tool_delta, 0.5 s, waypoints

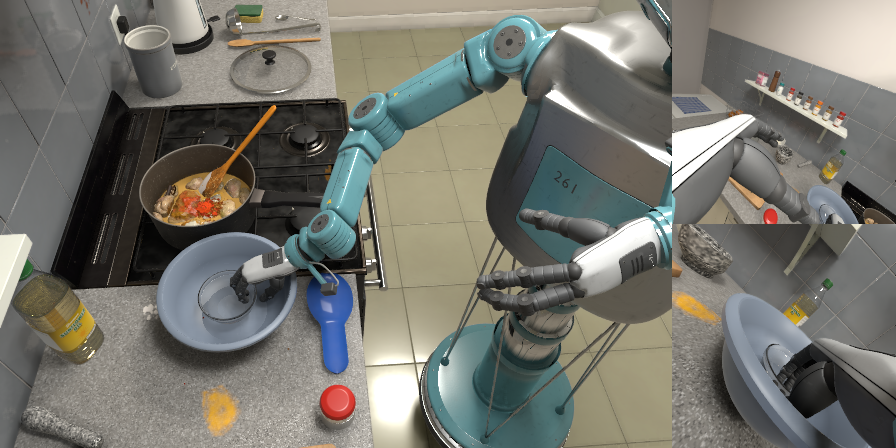R -167 895 555, -29 96 -3, -95 -29 -12, 20, tips 15 29 124, 20 64 125, 4 63 125. L 188 465 347, -75 44 49, 55 2 83, 96, tips 15 12 123, 21 -106 124, 4 -106 125. Camera 941, -1 77 64, 100 1 0

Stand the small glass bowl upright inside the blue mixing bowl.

R499501490498500500509t500495500i500505500m500505500
